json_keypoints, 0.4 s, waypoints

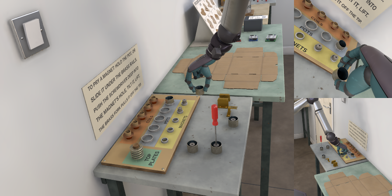R 579 -186 65, 0 0 -100, 100 9 0, 26, tips 15 26 124, 24 66 125, 7 68 125, -10 41 57, -22 41 51. Base. Camera 242 772 554, 46 -77 -44, -88 -44 -15
{"arm": {"points": [579.3, -186.5, 184.6, 555.9, -188.1, 64.6, 601.9, -184.0, 64.5], "thumb": [14.8, 25.7, 124.0], "index": [23.5, 66.0, 125.4], "middle": [6.5, 67.6, 124.7], "ring": [-10.1, 41.1, 56.8], "little": [-21.6, 41.4, 51.3]}, "base": [0.0, 0.0, 0.000]}

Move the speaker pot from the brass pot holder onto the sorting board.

{"arm": {"points": [665.8, -118.4, 184.6, 649.8, -119.4, 64.6, 681.0, -116.6, 64.5], "thumb": [15.2, 35.7, 121.9], "index": [22.7, 61.0, 124.3], "middle": [5.7, 63.7, 123.6], "ring": [-10.0, 43.1, 55.8], "little": [-21.0, 40.8, 51.9]}, "base": [0.2, 0.0, 0.000]}
